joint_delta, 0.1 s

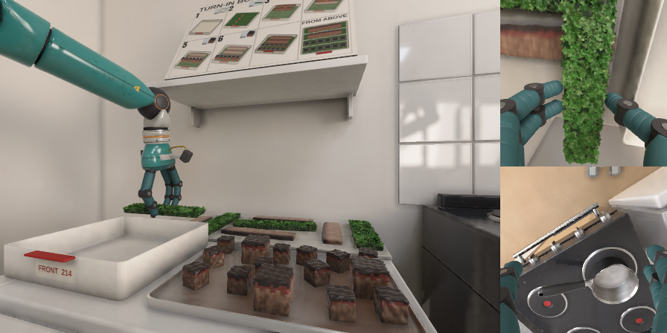R joints 133 76 -61 106 125 -115 -19, 390 -205 1169, 0 0 -100, 0 100 0, 126, tips 0 -75 146, 12 74 147, -12 74 147. L joints 62 116 -57 88 -68 67 -157, 417 623 913, 12 7 -99, -86 -49 -14, 44, tips 0 31 145, 12 -30 147, -12 -29 146. Torso joints 405. Base. Head 46 0. Camera 161 65 1006, 70 72 0, 72 -70 0

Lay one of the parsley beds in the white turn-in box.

L497551500586540531512484t500495499i500505499m500505499 B500500500 E500500
